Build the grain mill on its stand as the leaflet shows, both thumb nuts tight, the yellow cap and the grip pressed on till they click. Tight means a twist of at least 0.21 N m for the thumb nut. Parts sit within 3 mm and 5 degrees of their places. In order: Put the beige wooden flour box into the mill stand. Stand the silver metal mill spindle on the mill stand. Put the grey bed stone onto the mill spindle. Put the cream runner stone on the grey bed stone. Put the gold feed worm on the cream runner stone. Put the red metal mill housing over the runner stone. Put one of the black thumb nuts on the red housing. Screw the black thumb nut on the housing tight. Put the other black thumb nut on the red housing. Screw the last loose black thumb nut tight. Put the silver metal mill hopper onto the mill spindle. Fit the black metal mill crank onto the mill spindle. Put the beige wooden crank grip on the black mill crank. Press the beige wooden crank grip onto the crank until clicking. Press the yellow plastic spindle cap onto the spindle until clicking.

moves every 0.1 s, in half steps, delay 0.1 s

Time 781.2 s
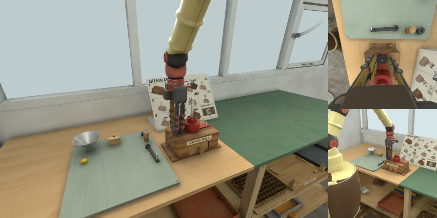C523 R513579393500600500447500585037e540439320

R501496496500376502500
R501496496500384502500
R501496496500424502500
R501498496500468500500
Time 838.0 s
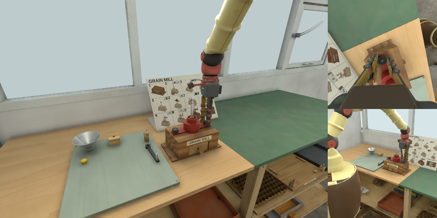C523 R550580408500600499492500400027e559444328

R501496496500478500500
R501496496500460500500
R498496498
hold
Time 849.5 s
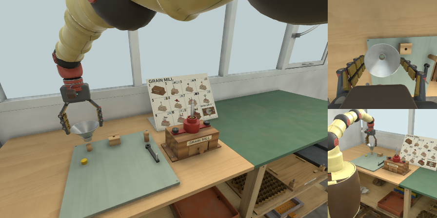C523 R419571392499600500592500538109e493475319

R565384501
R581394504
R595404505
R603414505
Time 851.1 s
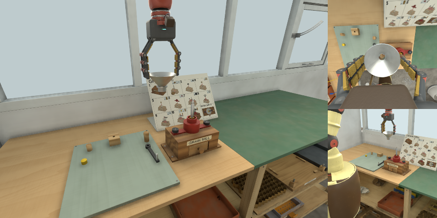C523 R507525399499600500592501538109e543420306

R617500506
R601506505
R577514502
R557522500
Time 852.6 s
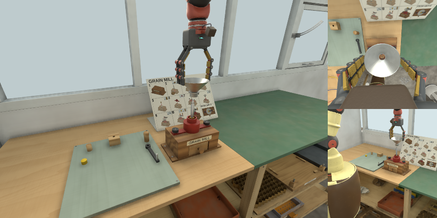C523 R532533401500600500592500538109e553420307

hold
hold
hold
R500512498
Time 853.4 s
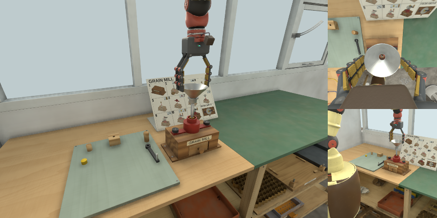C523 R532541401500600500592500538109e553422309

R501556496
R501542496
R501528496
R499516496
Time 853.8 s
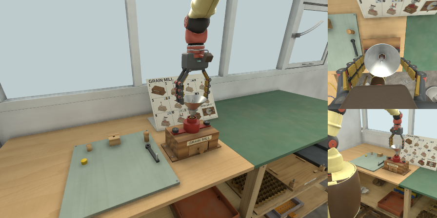C523 R532552401500600500593500538109e552427313

R499508496
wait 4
R501496496
hold
hold
hold
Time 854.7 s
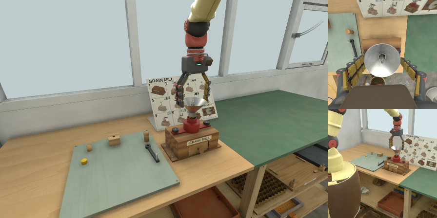C523 R532554401500600500592500538109e552428314

R499498496
R499502496
R499506496
R501506496
R501506496
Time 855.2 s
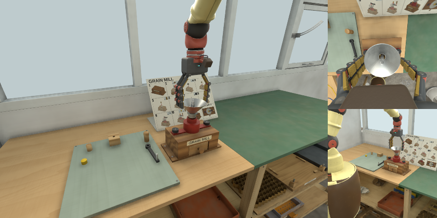C523 R532556401500600500592500538109e551429315

R501506496
R499506496
R499506496
R499506496
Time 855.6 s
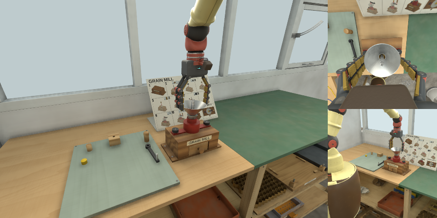C523 R532558401500600500593500538109e551429315

R501506496
R501506496
R500504498
R500502498
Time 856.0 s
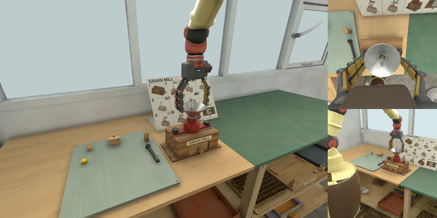C523 R532560400500600500592500538109e551430316

hold
hold
R499498496500498500514
hold
hold
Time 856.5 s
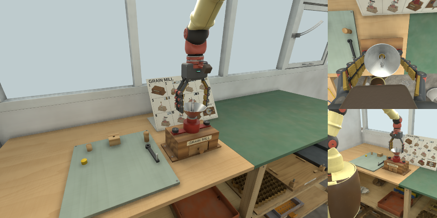C523 R532560401500600500592500539109e551431316

hold
hold
hold
hold
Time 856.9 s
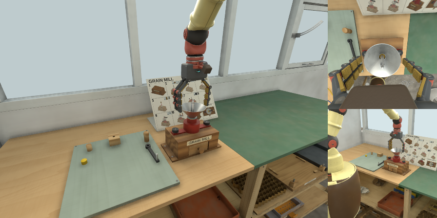C523 R532561400500600500592500539123e551431316

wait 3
R500474498
R500450498500500500460
R496418497502500500460
R486406491500500500460
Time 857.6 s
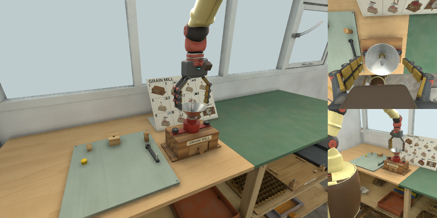C523 R532555401500600500592500539123e552427313

R451414482
R415444474498498500460
R392490469498498500460
R388528469500496500460
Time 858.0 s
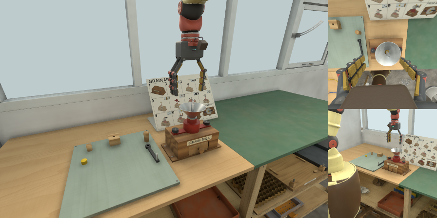C523 R520540397500600500592500540101e546423308

R398558469500496500460
R410574469500496500460
R422588472500496502460
R432600476500496502463
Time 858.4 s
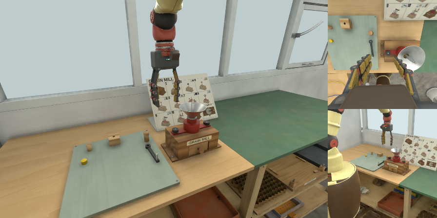C523 R502551392501600500591499542068e538427309

R445608480502496502500
R456614485502496502500
R470606488
R484596490500498502500
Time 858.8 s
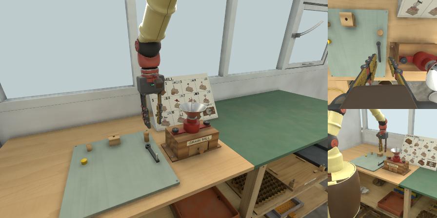C523 R488575388501600500590500544032e527442317

R491578494502498502500
R497562495
R499544496
R500530498
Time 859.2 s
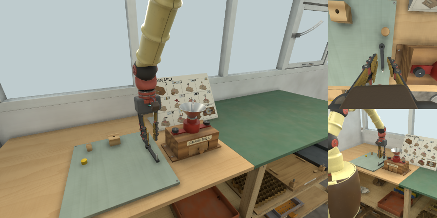C523 R486590387500600500589500545032e524448320

R500518498
R500506498
hold
R503498496500498500500
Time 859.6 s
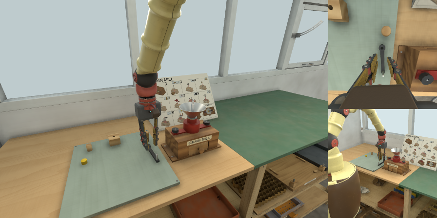C523 R486595387500600500589500545032e524451321

hold
R500498498500500500500
R500496498
R500506498
R503524496500498500500
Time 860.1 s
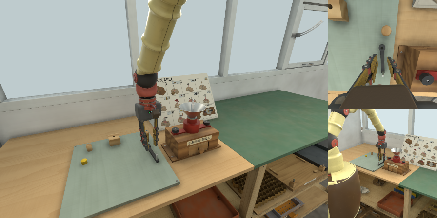C523 R486595387500600500589500546032e524452322

R505534495
R503528496
R500514500
R500506498
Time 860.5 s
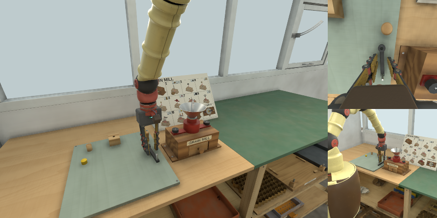C523 R487601387500600500589500546032e523456324

R501502496502500500468
hold
R501496496500500500500
hold
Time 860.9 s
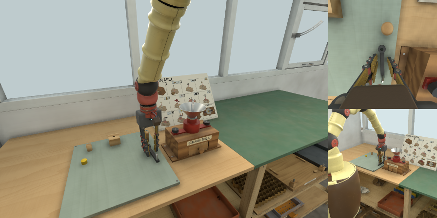C523 R486602387500600500589500546032e523456323

hold
hold
hold
hold
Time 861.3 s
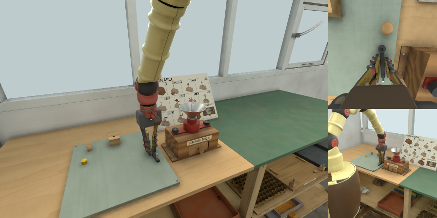C523 R487602387500600500589500546014e523456324

hold
hold
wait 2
R502476498
R502452498500496500500
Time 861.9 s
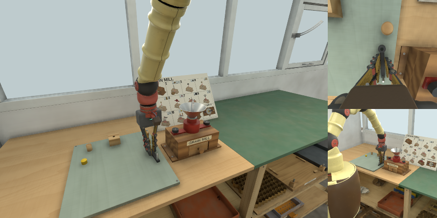C523 R487602387500600500589500546013e523455323

R504420501500484500500
R508402500500472500500
R514386503500460500500
R520380504498452500500
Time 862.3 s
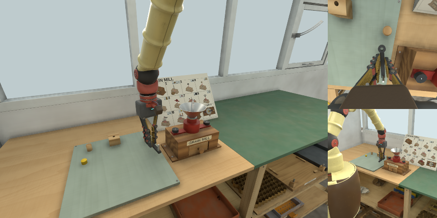C523 R487589387500600501584500555013e525447319

R529380508498444500500
R539382510498440500500
R550388514498438500500
R560392516500436498500
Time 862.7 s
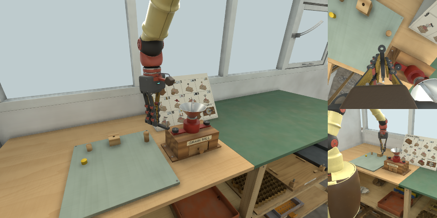C523 R494563389499600500554500584013e534431311

R573402521500434498500
R583412523498434500500
R595426526498436500500
R602440529500438500500
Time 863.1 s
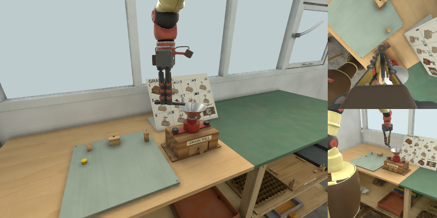C523 R506546393499600500517500599013e541425308

R610462531500442498500
R612476533500448498500
R598496529500460498500
R579510521500470498500
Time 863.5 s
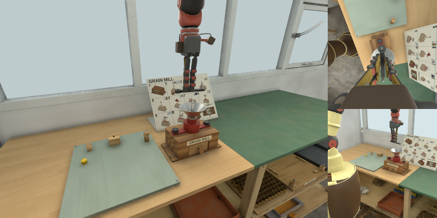C523 R531538401499600500472500596013e553422309

R551522511500482498500
R528524504500490498500
R510520500
R502510498
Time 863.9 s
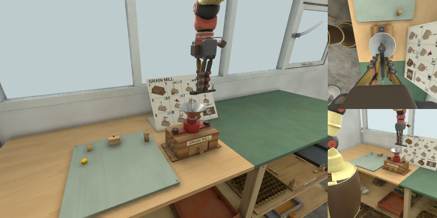C523 R540542404500600500461500592013e556424312

hold
R501498496
hold
hold
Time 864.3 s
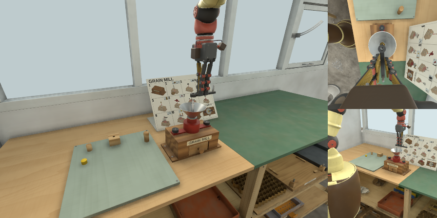C523 R540544404500600500461500592013e556425312

hold
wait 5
R501498496
R501502496
R503504496
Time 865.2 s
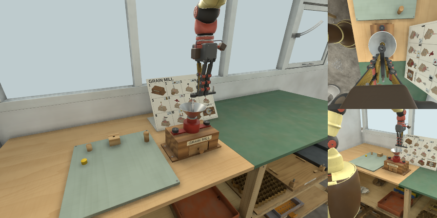C523 R540544404500600500461500592013e556425313

R503506496
R501506496
R501508496
R501508496
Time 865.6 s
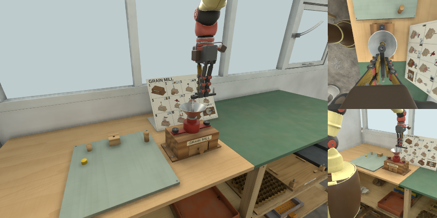C523 R541546404500600500461500592013e556426313

R501508496
R499506496
R499506496
R499508496
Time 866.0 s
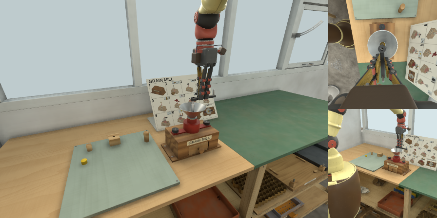C523 R541548404500600500461500592013e556426314

R501508496
R501510496
R501512496
R500496498500500500500
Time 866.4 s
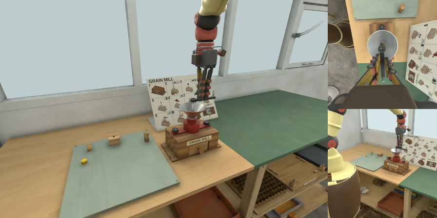C523 R541549404499600500461500592013e556427315

hold
hold
hold
hold
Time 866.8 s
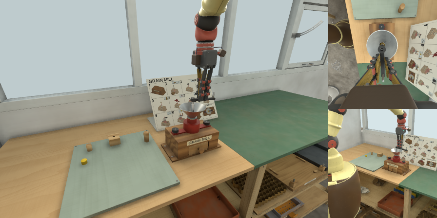C523 R541549404500600500461500592013e556427314

hold
R499482496
R499470496
R499462496
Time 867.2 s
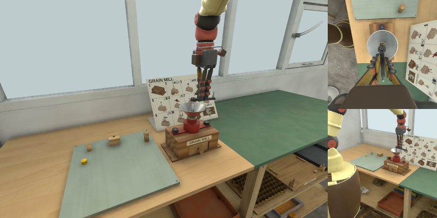C523 R541548404499600500461500592013e556426313

R501470494
hold
R500496498
hold
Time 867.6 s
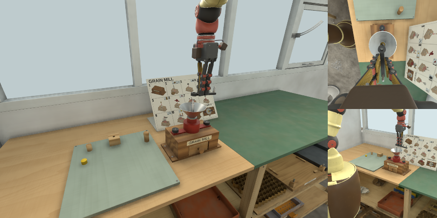C523 R541543404499600500461500592013e556424312

hold
hold
hold
hold
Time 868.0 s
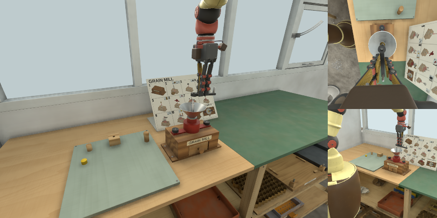C523 R541544404499600500461500592013e556425312

hold
hold
hold
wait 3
R499498496501500496500
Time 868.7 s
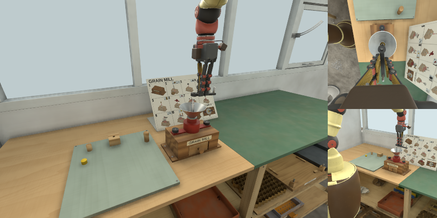C523 R541544404499600500461500592013e556424312

R499502496501500494500
R499506496502500490500
R499506496500502490500
R499506496500502490500
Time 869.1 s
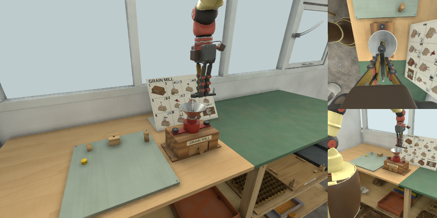C523 R540545404504600501461501592013e555425312

R499508496
R501508496
R501508496
R501508496
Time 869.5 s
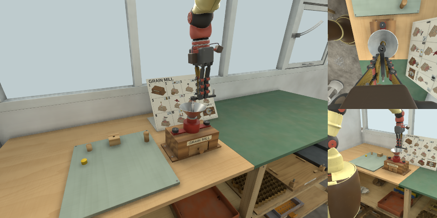C523 R540548404508600500462502593013e554426314

R499508496
R498508498
R498506498
R501510496
